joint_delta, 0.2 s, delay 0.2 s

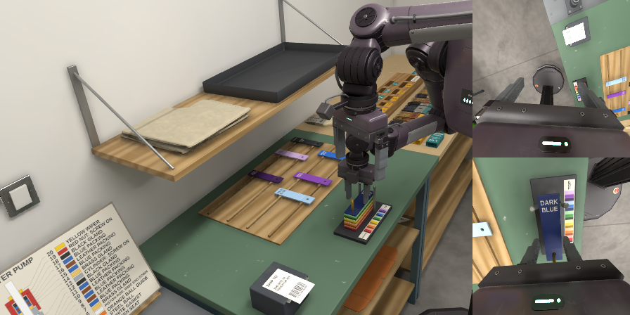R joints -33 8 1 130 45 -100 114, 268 -294 103, 0 0 -100, -42 91 0, 47. L joints 131 1 -117 75 -78 46 158, 512 -5 445, 0 0 -100, 0 -100 0, 110. Torso joints 865. Base. Camera 1047 610 909, -35 -81 -47, -88 45 -13

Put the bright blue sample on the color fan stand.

R580471623442483452373500 L500500500499500500500500 B500500500
